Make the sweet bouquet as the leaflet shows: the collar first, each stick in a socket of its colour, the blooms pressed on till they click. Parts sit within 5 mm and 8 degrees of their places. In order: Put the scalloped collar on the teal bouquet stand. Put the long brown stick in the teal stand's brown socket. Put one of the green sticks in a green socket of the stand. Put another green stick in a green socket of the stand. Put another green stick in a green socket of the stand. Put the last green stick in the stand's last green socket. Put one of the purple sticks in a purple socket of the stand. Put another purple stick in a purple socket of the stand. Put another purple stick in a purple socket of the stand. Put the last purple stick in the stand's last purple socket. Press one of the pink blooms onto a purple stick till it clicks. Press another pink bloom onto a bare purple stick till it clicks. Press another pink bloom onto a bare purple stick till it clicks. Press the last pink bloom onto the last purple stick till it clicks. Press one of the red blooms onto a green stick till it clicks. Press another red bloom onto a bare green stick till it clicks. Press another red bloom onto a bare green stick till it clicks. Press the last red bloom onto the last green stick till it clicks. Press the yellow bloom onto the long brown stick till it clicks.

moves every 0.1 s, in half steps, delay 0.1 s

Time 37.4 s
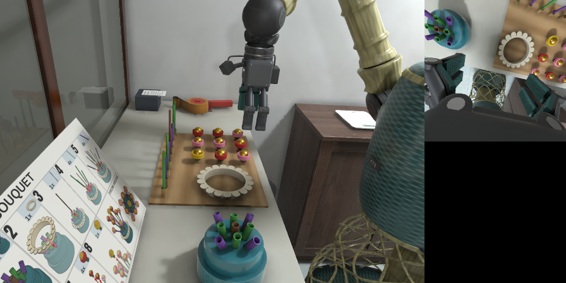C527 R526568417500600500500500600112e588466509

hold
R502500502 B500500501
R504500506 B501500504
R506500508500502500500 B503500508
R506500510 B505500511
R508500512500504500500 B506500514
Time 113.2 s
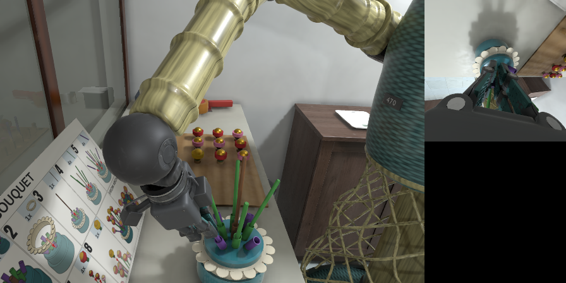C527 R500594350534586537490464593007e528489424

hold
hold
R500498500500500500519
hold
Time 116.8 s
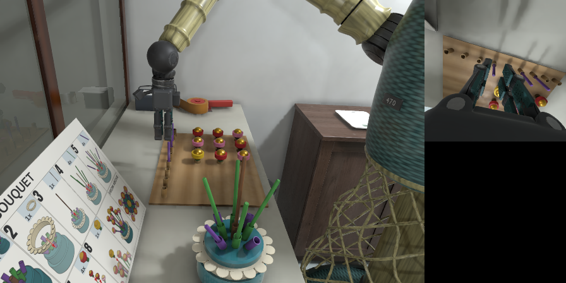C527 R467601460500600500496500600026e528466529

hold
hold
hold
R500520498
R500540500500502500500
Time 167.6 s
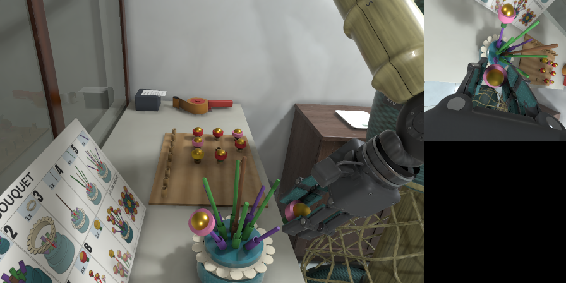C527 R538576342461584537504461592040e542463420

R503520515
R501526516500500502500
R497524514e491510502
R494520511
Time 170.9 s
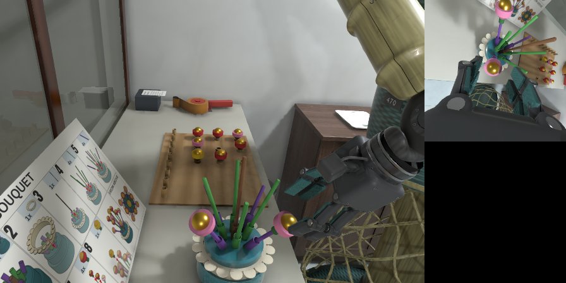C527 R541576345460584537504462592060e543462421

R491450572498502498500e486456577
R481462594497502495500e474458599
R473476603495500493500e470468610
R470488606495500493500e469476614
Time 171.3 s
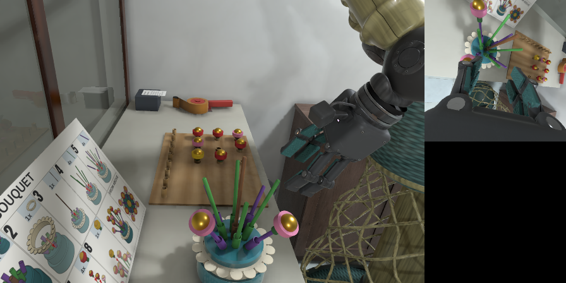C527 R539564360462586535504464593060e540452437

R468498606495500493500e468486616
R466502606494500491500e470494619
R466508606494502491500e474502621
R467510604494502491500e475508624
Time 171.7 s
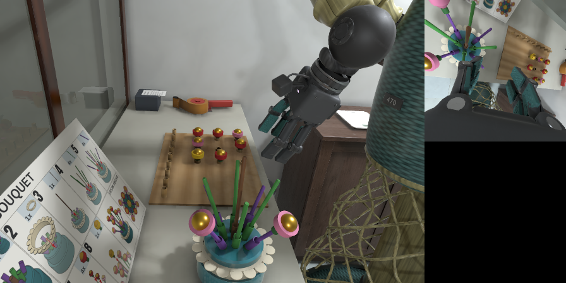C527 R533563383467589530501469595060e534448462

R467514602492500490500e479514626
R465518601492500490500e484518629
R465522601492500488500e489526628
R465524599492500488500e495530629
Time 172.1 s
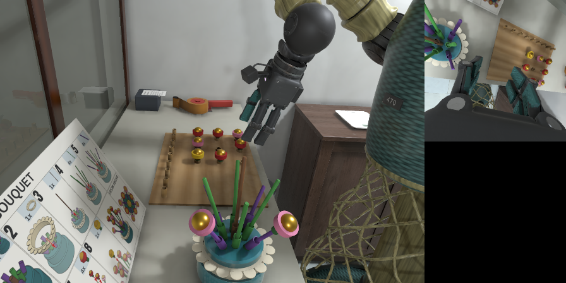C527 R525567406473593524499475597060e529451491

R465526599492502490500e501536628
R467528600492502490500e507540627
R466530597492500488500e511546626
R466534597492500488500e518548621
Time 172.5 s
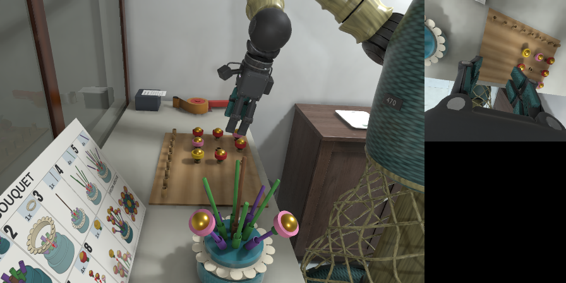C527 R519572425481596518498481598060e529459519

R466536595492500490500e525550618
R466538595492500490500e530552613
R467540593492500490500e533552606
R467542592491500492500e537552598
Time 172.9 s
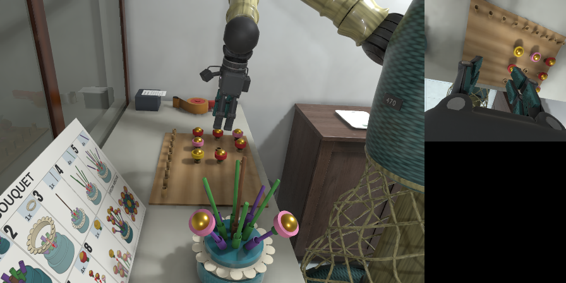C527 R510581448490599510496490599060e534470546

R467544593493500493500e538554590
R467546592495500493500e538554582
R467548590495500493500e538552572
R467552590495502495500e539548564
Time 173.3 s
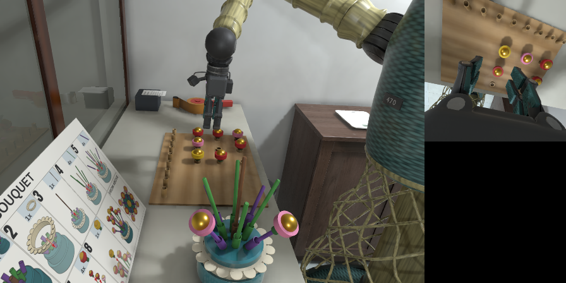C527 R504590466495600505496495600060e543482566

R470554588497502495500e536548558
R470556584497500495500e532546549
R472556576e526540537
R476554565e519534528
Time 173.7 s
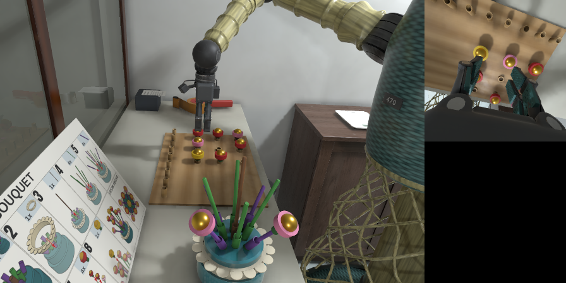C527 R496603487500600500496500600060e551493579

R486544542
R492532521
R497522506500500500500
R500512500
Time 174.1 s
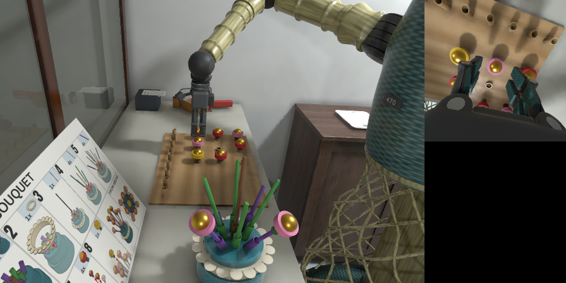C527 R493612496500600500496500600060e553498583

hold
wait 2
R500500498
hold
R500500498
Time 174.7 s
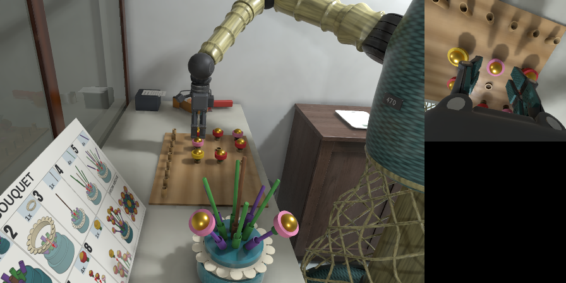C527 R493614496500600500496500600060e553499583

hold
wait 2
R502512500
R502524500
R500538500
